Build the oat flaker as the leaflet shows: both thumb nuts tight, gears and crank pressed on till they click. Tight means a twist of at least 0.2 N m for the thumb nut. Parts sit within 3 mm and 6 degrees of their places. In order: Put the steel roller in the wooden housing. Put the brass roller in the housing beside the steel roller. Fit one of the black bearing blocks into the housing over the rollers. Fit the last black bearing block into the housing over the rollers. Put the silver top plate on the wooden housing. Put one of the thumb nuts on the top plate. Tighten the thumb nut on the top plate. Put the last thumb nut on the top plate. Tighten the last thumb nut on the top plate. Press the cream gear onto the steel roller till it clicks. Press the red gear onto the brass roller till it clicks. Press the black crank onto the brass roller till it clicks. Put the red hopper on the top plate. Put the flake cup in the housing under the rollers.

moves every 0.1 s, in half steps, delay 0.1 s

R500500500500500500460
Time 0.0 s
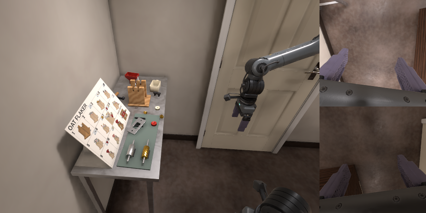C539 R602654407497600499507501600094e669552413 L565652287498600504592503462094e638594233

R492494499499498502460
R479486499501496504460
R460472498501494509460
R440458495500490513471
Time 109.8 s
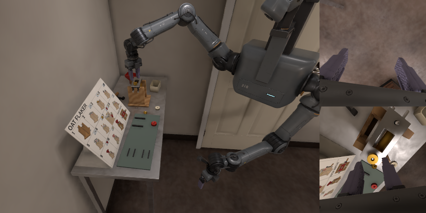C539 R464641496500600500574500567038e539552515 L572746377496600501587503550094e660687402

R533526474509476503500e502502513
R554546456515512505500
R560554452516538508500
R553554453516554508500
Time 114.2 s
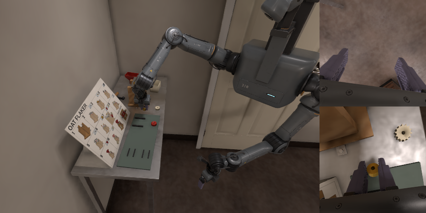C539 R478682474506594532599499485024e521576492 L572746377496600501587503550094e660687402

R459406525490458505500
R456404527490454505500
R456404527490452505500
R456406529489450507500
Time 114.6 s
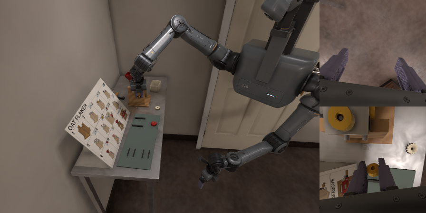C539 R469661479493597524598503517024e527564503 L572746377496600501587503550094e660687402

R457406531488446509500
R460414534490442511500
R462424535491442512500
R465438536493440514500
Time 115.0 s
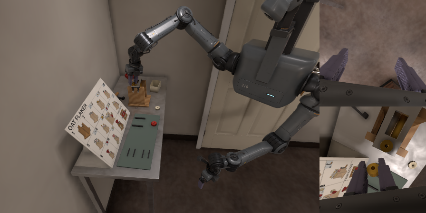C539 R460641486479597510582512555024e536556517 L572746377496600501587503550094e660687402

R471448538493440519500
R479458541494440521500
R483462541496442524500
R488464538495444526500
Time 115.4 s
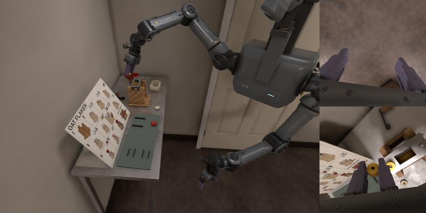C539 R454630495465593492547525585024e545555532 L572746377496600501587503550094e660687402

R493464538496446528500e555514571
R499466538498446533500e562514569
R505470538499450538500
R510480536498452540500
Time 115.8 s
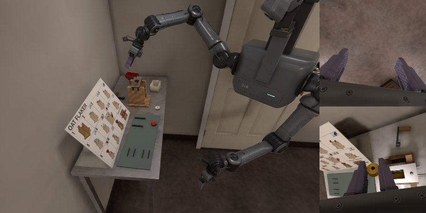C539 R453623503451583473502533595024e557558548 L572746377496600501587503550094e660687402

R516496533499454542500
R520516533502460548500
R524536532503464550500
R530556530502468552500
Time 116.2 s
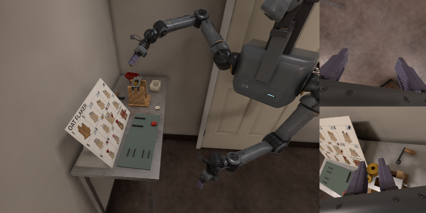C539 R457624511438564455461525589024e571567563 L572746377496600501587503550094e660687402

R530566528502472552500
R528564523503476546500
R523556519502482537500
R513542511501490522500
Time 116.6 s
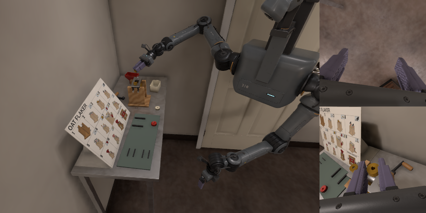C539 R463637516429540442439505579024e582579572 L572746377496600501587503550094e660687402

R507528505500494511500
R501518503
R499512502
R500506500
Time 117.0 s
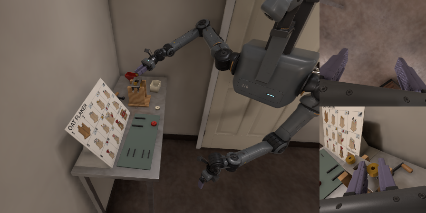C539 R465643517428534439435500576024e582584574 L572746377496600501587503550094e660687402

R500502500
hold
hold
R500508500
R502514501
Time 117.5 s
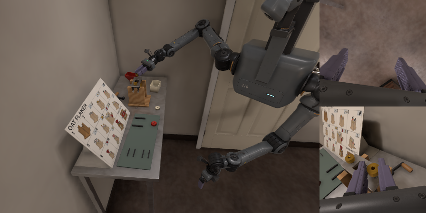C539 R465644517429535439435500576024e581584574 L572746377496600501587503550094e660687402

R502516501
R500514500
R498508499
hold
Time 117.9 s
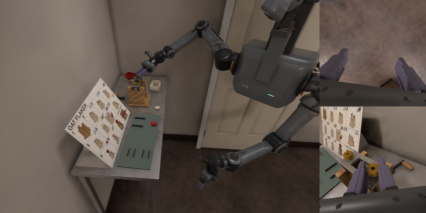C539 R465647517429535439435500576024e580586574 L572746377496600501587503550094e660687401

hold
R500500500502500501510
hold
hold
hold
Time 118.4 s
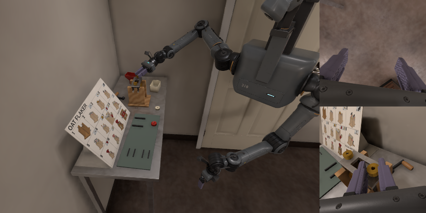C539 R465647517429535439435500576027e580585574 L572746377496600501587503550094e660687401

hold
R500500500
R500502500503500497500
R500502500508500490500
R498504499516500480500
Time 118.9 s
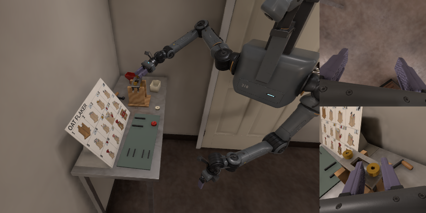C539 R465647517429536440435500576034e580585574 L572746377496600501587503550094e660687402

R498506499525500471500
R498506499533500463500
R500506500535500457500
R500506500538500454500
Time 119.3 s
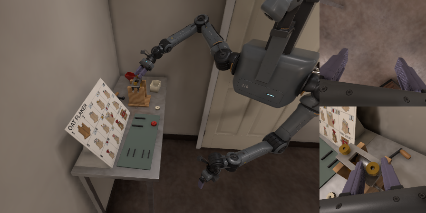C539 R465648517439560448435499576034e575574569 L572746377496600501587503550094e660687401

R500506500538500454500
R501506503537500456500
R503506503539500457500e418468421
R504506501537500456500e414488422
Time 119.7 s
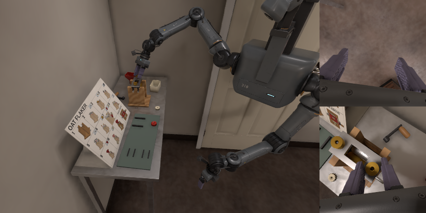C539 R465650518465588470435500576034e561562555 L572746377496600501587503550094e660687401

R504504501534500459500e415500418
R503502503529500466500e428502418
R504502501522500476500
R502500501514500486486
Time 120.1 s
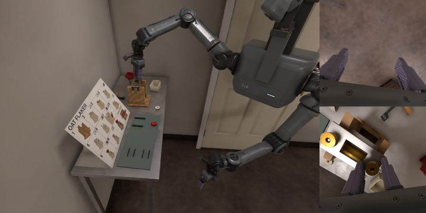C539 R465650518493600494435500576034e543561537 L572746377496600501587503550094e660687401

R502500501506500494500
hold
R499500502
hold
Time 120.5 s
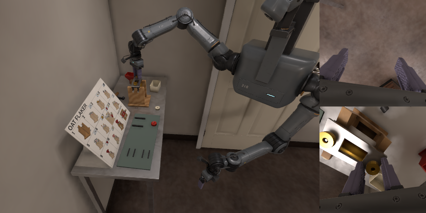C539 R466651518500600500435500576034e540560530 L572746377496600501587503550094e660687402

hold
hold
hold
hold
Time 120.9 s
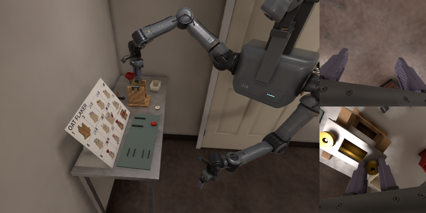C539 R466651518500600500435500576025e540560530 L572746377496600501587503550094e660687402

hold
R499500502500500500495
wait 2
R499500502500548500500
R499500502500596500500
R499500502500612500500
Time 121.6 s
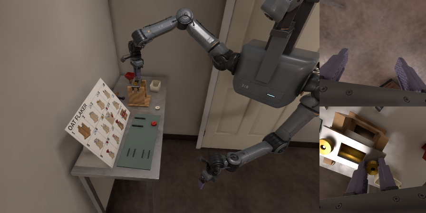C539 R466651518500600500456500590025e539561531 L572746377496600501587503550094e660687402

R500500500500614500500e493522514
R500500500500614500500e497512509
R500500500500614500500e499504504
R500500500500614500500e501498498
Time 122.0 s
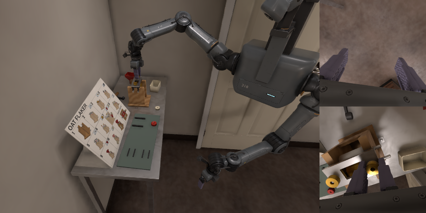C539 R466651518500600500540500592025e538565535 L572746377496600501587503550094e660687402

R500500500500614500500e501498498
R500500500500616500500e499502502
R500500500500614500500e499502502
R498500499500614500500e500500500
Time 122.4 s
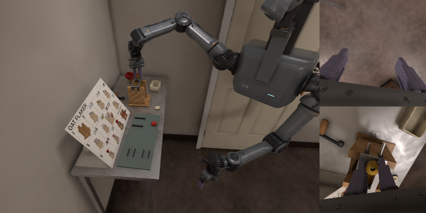C539 R466651518500600500596500528025e538565535 L572746377496600501587503550094e660687402

R498500499500614500500e501496496
R498500499500614500500e500502500
R498500499500614500500e501502503
R498500499500614500500e502500501
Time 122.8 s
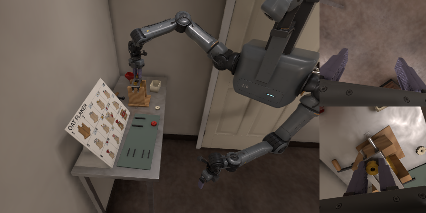C539 R466651518500600500584500445025e538565535 L572746377496600501587503550094e660687401

R497500501500614500500e501496496
R497500501500614500500e502500501
R497500501500614500500e499502502
R498500499500616500500e497510508
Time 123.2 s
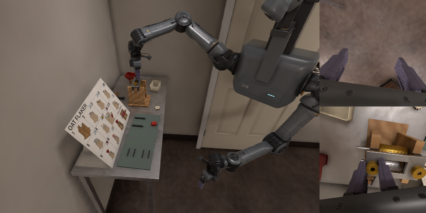C539 R466651518500600500512500401025e538565534 L572746377496600501587503550094e660687401

R497500501500608500510e499506504
R497500501500566500508
hold
R500500500500498500500
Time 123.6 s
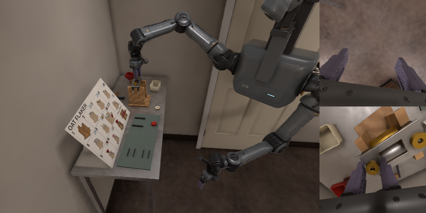C539 R466651518500600500452500412035e538566535 L572746377496600501587503550094e660687401

R500500500500482500500
R500500500500444500500
R500500500500406500500
R500500500500388500500e510468478
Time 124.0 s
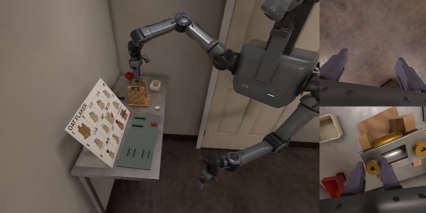C539 R466651518500600500480500402033e538565534 L572746377496600501587503550094e660687401

R500500500500384500500
R500500500500386500500
R500500500500386500500
R500500500500386500500e510470472
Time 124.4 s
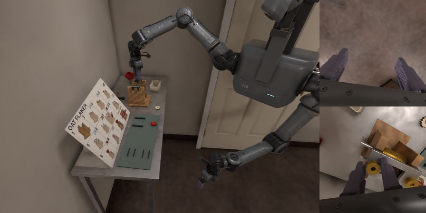C539 R466651518500600500562500422033e539559529 L572746377496600501587503550094e660687401

R500500500499386502500
R500500500500386500500
R500500500500386500500
R500500500500386500500
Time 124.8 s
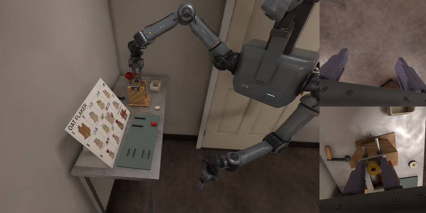C539 R466651518500600500600500498033e541553523 L572746377496600501587503550094e660687401

R500498500500386500500e503494491
R500498500500388500500e502502505
R500500500500388500500e501502504
R500500500500386500500e501498498
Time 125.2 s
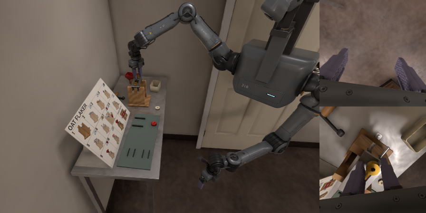C539 R466651518500600500567500575033e541551520 L572746377496600501587503550094e660687401

R500500500500384500500e501498498
R500500500500386500500e502500501
R500500500500386500500e502500501
R500500500500386500500e501498498
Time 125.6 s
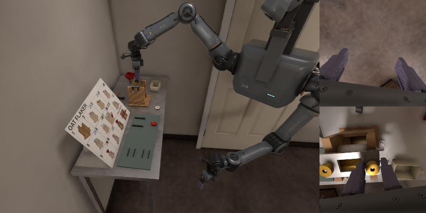C539 R466651518500600500486500599033e541551520 L572746377496600501587503550094e660687401

R500500500500386500500e500500500
R500502500500384500500e499500502
R500500500500386500500e501500498
R500500500500386500500e500500500
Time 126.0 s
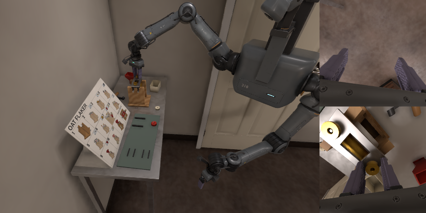C539 R466651518500600500415500552033e542551520 L572746377496600501587503550094e660687402

R500500500500386500500e500500500
R500500500500386500500e499498496
R500500500500394500487
R500500500500432500500
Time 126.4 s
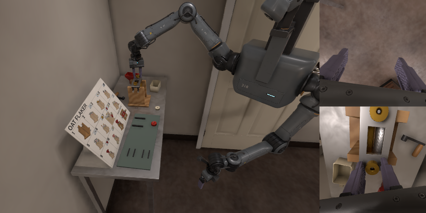C539 R466651518500600500405500470033e542551519 L572746377496600501587503550094e660687402

R500500500500476500500
hold
R500500500
R500500500500500500500
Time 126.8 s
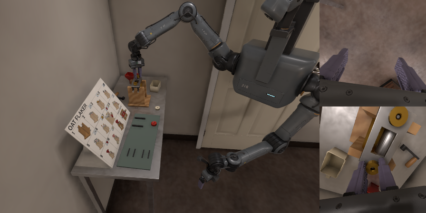C539 R466651518500600500413500451025e542550517 L572746377496600501587503550094e660687402

hold
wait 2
R498500499500546500500
R498500499500592500500
R498500499500608500500
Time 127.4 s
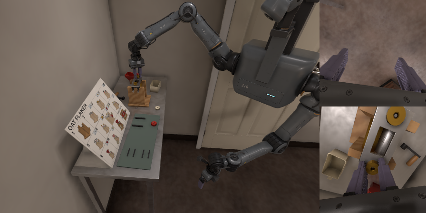C539 R466651518500600500407500463025e542550518 L572746377496600501587503550094e660687402

R498500499500610500500
R498500499500610500500
R498500499500610500500
R498500499499610502500
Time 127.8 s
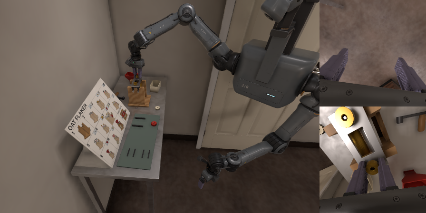C539 R466651518500600500410500543025e541554524 L572746377496600501587503550094e660687402

R498500499499610502500
R496500499500610500500e491534531
R496500499500610500500
R496500501499610502500
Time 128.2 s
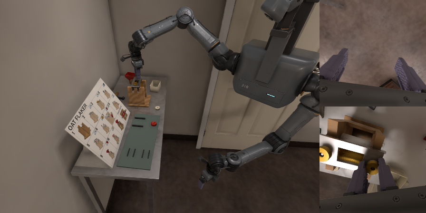C539 R466651518500600500471500596025e539560531 L572746377496600501587503550094e660687402

R496500501499610502500
R497500501500610500500e496516511
R497500501499610502500e499502502
R497500501502610501500e500500500
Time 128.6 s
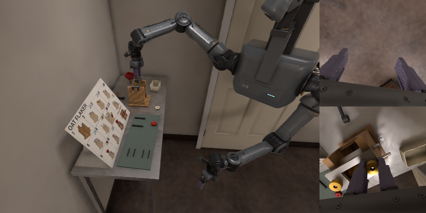C539 R466651518501600500551500586025e538565535 L572746377496600501587503550094e660687402

R497500501500610500500e500500500
R497500501500610500500e502498501
R497500503502610501500e499504502
R499500502502610501500e499504502
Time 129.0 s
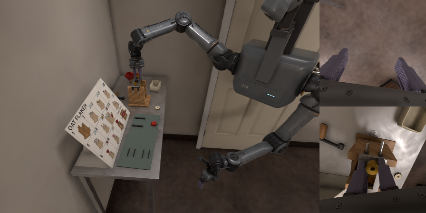C539 R466651518500600500598500520025e538565535 L572746377496600501587503550094e660687402

R499500502500610500500e501498498
R499500502500610500500e501496498
R499500502500610500500e500498500
R499500502500608500500e500500500
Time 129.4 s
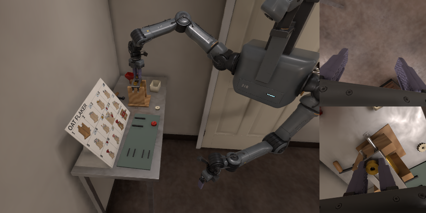C539 R466651518500600500581500441025e538565535 L572746377496600501587503550094e660687402

R499500502500608500500e500502500
R499500502500610500500e499502502
R499500502500602500510e498500499
R500500500500564500508
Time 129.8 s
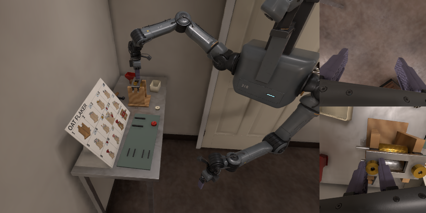C539 R466651518500600500510500401025e538566535 L572746377496600501587503550094e660687402

hold
R500500500500498500500
R500500500500480500500
R500500500500442500500
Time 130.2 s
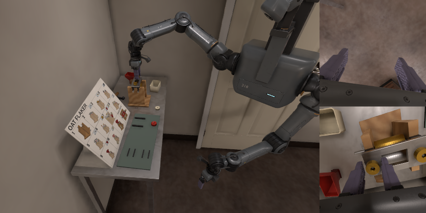C539 R466651518500600500483500401035e538566535 L572746377496600501587503550094e660687402

R500500500500406500500e508472479
R500500500500388500500
R502500501500386500500
R500500500500386500500
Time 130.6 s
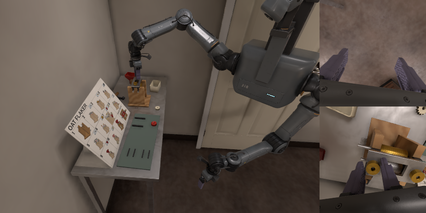C539 R466651518500600500544500410033e539561531 L572746377496600501587503550094e660687402

R500500500500386500500
R500500500500386500500
R500500500500386500500e508470467
R500500500502386501500
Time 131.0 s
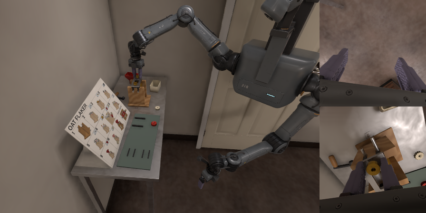C539 R466651518500600500597500475033e540556526 L572746377496600501587503550094e660687402

R500498500500386500500
R500500500500386500500e504490484
R500500500499386502500e503498499
R500500500500386500500e501500503
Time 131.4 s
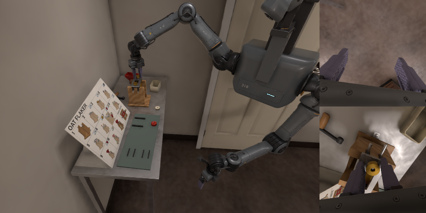C539 R466651518500600500581500558033e541551519 L572746377496600501587503550094e660687401

R500500500500386500500e500500500
R498500499500386500500e500500500
R500500500500386500500e500500500
R500500500500386500500e500500500
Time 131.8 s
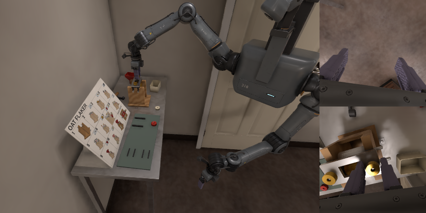C539 R466651518500600500507500600033e541551520 L572746377496600501587503550094e660687401

R500500500500384500500e500500500
R500500500500384500500e500500500
R500500500500386500500e500500500
R500500500500386500500e500500500
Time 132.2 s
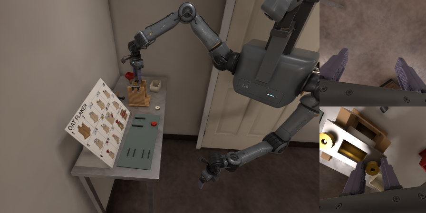C539 R466651518500600500428500569033e541551519 L572746377496600501587503550094e660687402

R500500500500386500500e501500498
R500500500500386500500e500500500
R500500500500386500500
R500500500500386500500e502490477
